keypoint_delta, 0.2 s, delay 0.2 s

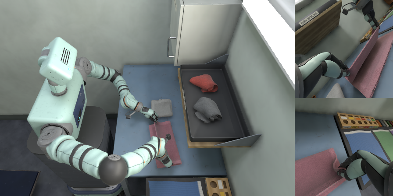R 71 1008 406, -8 89 45, 54 42 -73, 0, tips 13 31 104, 18 41 105, 3 38 105. L 23 1007 647, 48 85 -19, -81 52 28, 0, tips 13 -35 105, 18 -42 106, 2 -39 106. Base. Camera 1072, -2 77 63, 100 2 0

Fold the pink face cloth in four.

R489517500490500496490501496t503526488i498482491m502491494 L476519497512494500511493499t503470485i497519490m503510494 B500500500
